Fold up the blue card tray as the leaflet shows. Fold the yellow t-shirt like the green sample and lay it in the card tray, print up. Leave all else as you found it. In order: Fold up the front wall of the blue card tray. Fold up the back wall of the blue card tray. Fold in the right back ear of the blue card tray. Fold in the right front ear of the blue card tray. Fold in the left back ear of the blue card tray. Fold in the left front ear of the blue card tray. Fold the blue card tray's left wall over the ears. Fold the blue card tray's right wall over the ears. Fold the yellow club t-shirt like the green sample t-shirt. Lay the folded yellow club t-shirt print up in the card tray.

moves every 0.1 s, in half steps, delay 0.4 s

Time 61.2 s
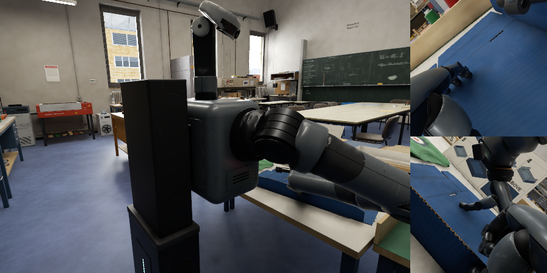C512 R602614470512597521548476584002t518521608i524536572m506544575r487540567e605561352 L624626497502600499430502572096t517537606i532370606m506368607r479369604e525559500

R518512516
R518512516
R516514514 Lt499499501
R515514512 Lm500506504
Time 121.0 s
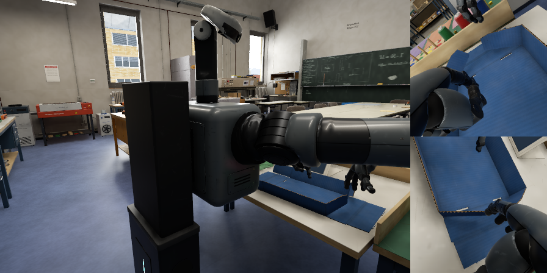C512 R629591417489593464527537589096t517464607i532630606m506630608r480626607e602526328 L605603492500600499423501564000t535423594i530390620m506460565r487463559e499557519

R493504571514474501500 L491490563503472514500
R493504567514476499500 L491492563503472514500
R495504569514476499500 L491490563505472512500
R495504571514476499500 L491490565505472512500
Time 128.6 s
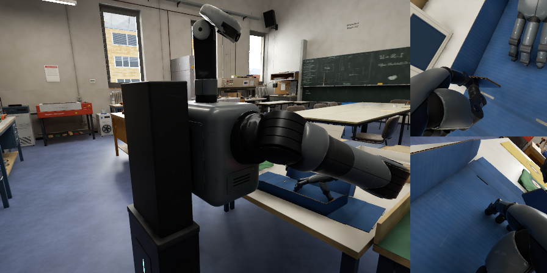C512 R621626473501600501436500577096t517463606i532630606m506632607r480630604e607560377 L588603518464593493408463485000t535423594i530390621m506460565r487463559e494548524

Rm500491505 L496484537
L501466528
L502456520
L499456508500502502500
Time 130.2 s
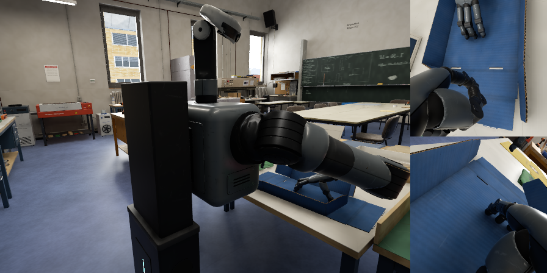C512 R621626473500600501436500577096t517463606i532630606m506631607r480630604e607560377 L555596515461592508410460517000t535423594i530390621m506460565r487463559e464537527

L459528472498516502500
L487542491
L500550500
Rm500490506 L504548502500500502500
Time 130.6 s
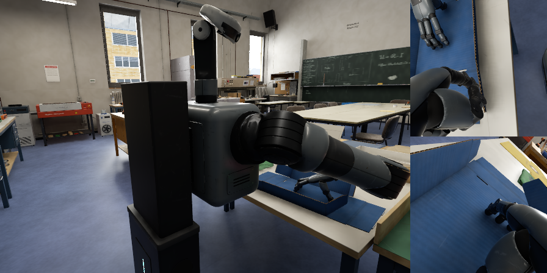C512 R621626473500600501436500577096t517463606i532630606m506631607r480630604e607560377 L539598505462591516416458534000t535423594i530390621m506460565r487463559e452531524

L502530500
L502512502
Rt500503503m500490505
hold
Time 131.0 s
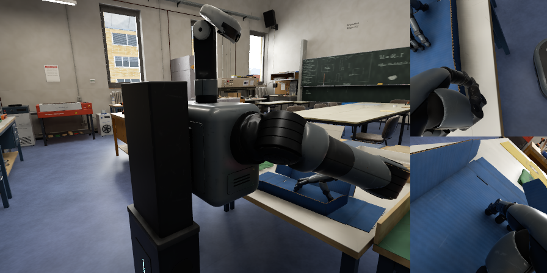C512 R621626473500600501436500577096t517463606i532630606m506631607r480630604e607560377 L535606502462591517418458538000t535423594i530390621m506460565r487463559e449531523

L502500504
L508500519
L518502534
L526502539
L532500541
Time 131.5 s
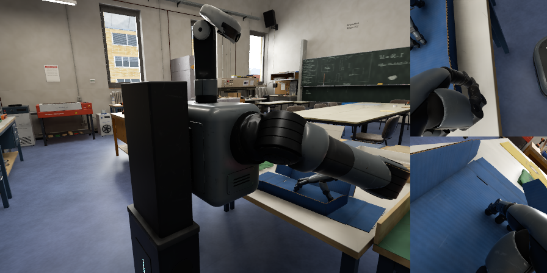C512 R621626473500600501436499577096t517463606i532630606m506631608r480630604e607560377 L535609502461591517418458538000t535423594i530390621m506460565r487463559e450534523

Rt499503503 L540496538
L546494533
L551490525
L554488518
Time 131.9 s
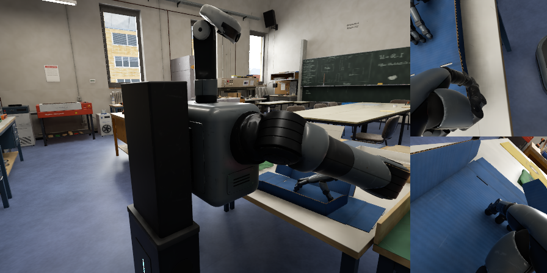C512 R621626473500600501436499576096t517463606i532630606m506631608r480630604e607560377 L539608508461591517418458538000t535423594i530390621m506460565r487463559e452535524

L557488510
L559490502
L557492492e553510505
L555492484e553508503
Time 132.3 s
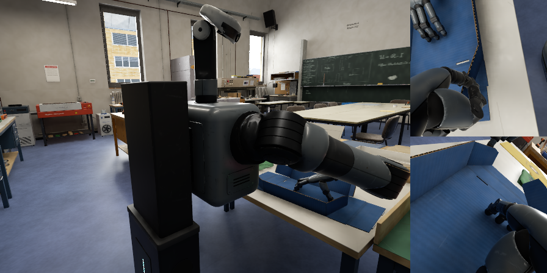C512 R621626473500600501436499577096t517463606i532630606m506631608r480630604e607560377 L548606515461591517418458538000t535423594i530390621m506460565r487463559e459539526

Rt499504503 L552494476
L547498469
L540502464
L534504462i500499499
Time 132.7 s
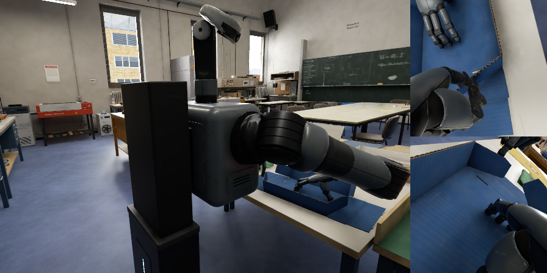C512 R621626473500600501436499577096t517463606i532630606m506631608r480630604e607560377 L560604514461590518418457538000t535423594i529390621m506460565r487463559e470543527

L526504463
Rm500490504 L520506464
L515506468
L509506473
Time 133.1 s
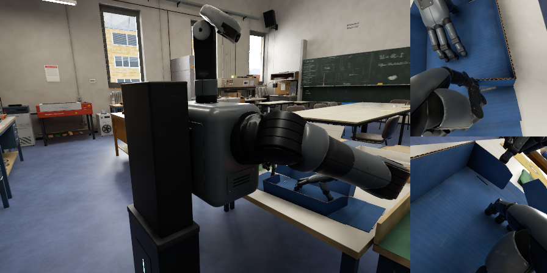C512 R621626473500600501436499577096t517463606i532630606m506631608r480630604e607560377 L569603507461590518418457538000t535423594i529390621m506460565r487463559e480546526

L506506479
Rm500491505 L504506483i500501500
L503504492
hold
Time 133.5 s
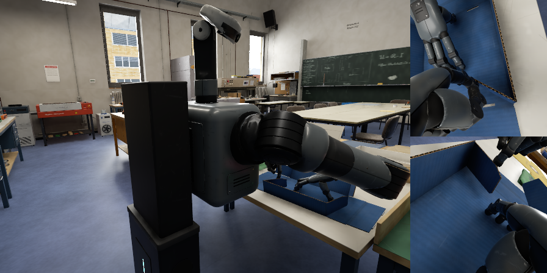C512 R621626473501600501436500577096t517463606i532630606m506631607r480630604e607560377 L572604499461590518418457538000t535423594i530390620m506460565r487463559e485548525

Li500501501
hold
L502502504i500500501
Rm500491506 L501500514i500498500
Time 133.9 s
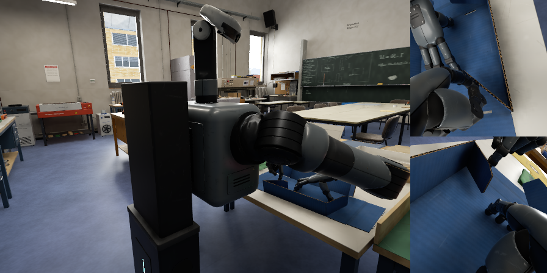C512 R621626473501600501436500577096t517463606i532630606m506631607r480630604e607560377 L573604496461591518418458538000t535423594i529391620m506460565r487463559e487549525

L499498528
L492496541i500498499
L483496550
L475498553i500500499
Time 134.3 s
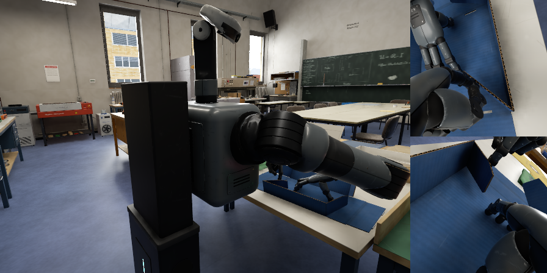C512 R621626473501600501436500577096t517463606i532630606m506631607r480630604e607560377 L573604496461591518418458538000t535423594i529391621m506460565r487463559e487549525

Rt499504504 L469500549i500501500
L462504542
L459506534
L459504526
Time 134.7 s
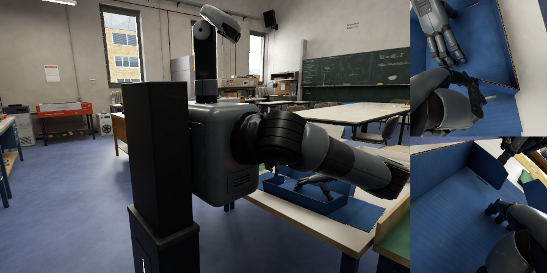C512 R621626473500600501436499577096t517463606i532630606m506631608r480630604e607560377 L570603505462591518418458538000t535423594i530389620m506460565r487463559e483548526

L462498520
L473482513
L483466508
L494454503
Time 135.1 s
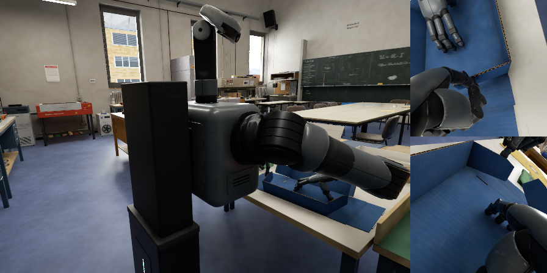C512 R621626473500600501436499577096t517463606i532630606m506631608r480630604e607560377 L561604513462591518418458538000t535423594i530390620m506460565r487463559e474545527

Rm500490505 L500452502
Rm500490504 L502472502
L502492502
hold
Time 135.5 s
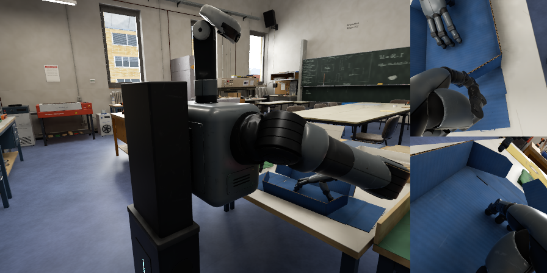C512 R621626473500600501436499577096t517463606i532630606m506631608r480630604e607560377 L556600515462591518418458538000t535423594i530390620m506460565r487463559e466540527

hold
Rm500491505
Rt500505504 Lt500507508i500500501
Lt497528524i500502502m500499503r500500501
Lt490557530i499504502m500498507r500499504
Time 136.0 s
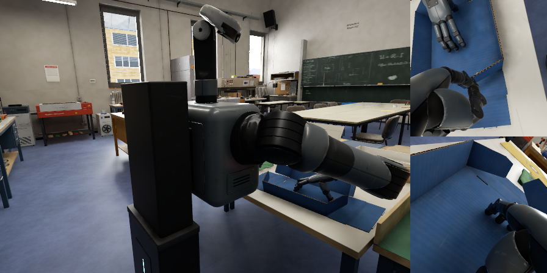C512 R621626473501600501436500577096t517463606i532630606m506631607r480630604e607560377 L555593515461591518418458538000t535423594i530390620m506460565r487463559e466538527

Lt484577519i499505502m500499507r500498506
Lt485561506m500499505r500498506
Lt490538496i500501501m500498504r500498504
Lt496516496
hold
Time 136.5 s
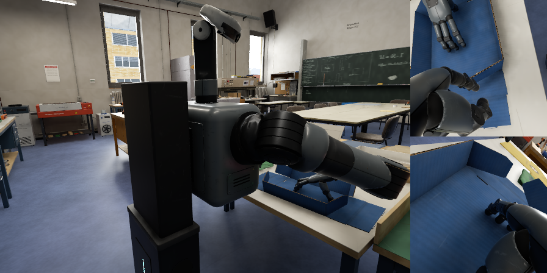C512 R621626473501600501436500577096t517463606i532630606m506631607r480630604e607560377 L555593515461591518418458538007t532448617i529392622m506459568r487462561e466538527

hold
Rm500491506
hold
hold
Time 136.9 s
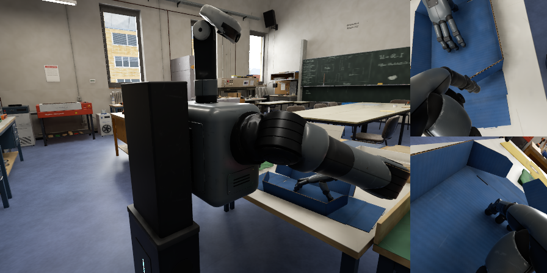C512 R621626473501600501436500577096t517463606i532630606m506631607r480630604e607560377 L555593515461591518418458538068t517510622i529394623m506457574r487460567e466538527

hold
hold
L502502504
Rm500491505
hold
hold
Rm500491504
hold
hold
L504502502
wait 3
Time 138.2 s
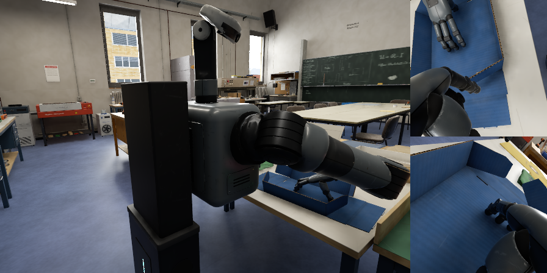C512 R621626473500600501436500577096t517463606i532630606m506631607r480630604e607560377 L555593515461591518418458538071t517513622i529394624m506456575r487460567e466538527

hold
hold
hold
hold
hold
hold
Rm500491505
hold
hold
hold
hold
hold
hold
Rt499506505
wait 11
Rt500506505
L504504504498498498500t500490502i500503501
L514510515497494490500t500484502i499509502
L523516526494490483500t500483497i499511501e484498498
L527520529494488479500t500487492i499512500
L527522531494486477500t500488486i499510495
L527522529492486477500t500489487i499511489
L527522529492488477500t500489492i499512485
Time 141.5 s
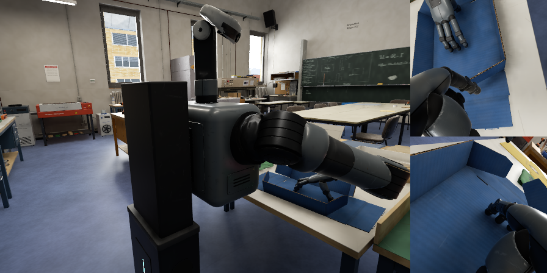C512 R621626473500600501436500577096t517463606i532630606m506631607r480630604e607560377 L556594516464592516416461537061t517504623i529398625m506456575r487460567e465538527

L527524529494488479500t500491497i499510489
L527522529494488479500t500496499i499510494
L527522529494486477500i500501500
L525524528494488479500t501490498i500508497m500500498r500500498
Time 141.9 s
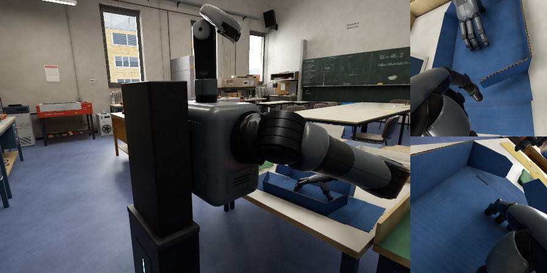C512 R621626473500600501436500577096t517463606i532630606m506631607r480630604e607559377 L562598522478597508407477530034t517486611i527415620m506456575r487460567e462539526

L516532522497494488500t500499500i500501499m500499500r500500499
L510538519500498496500t500495499i499510497m500500499r500500498
L506542515t499504501i500500501m500500501r500500501
L504542516t500498499i500504499m500501500r500500501
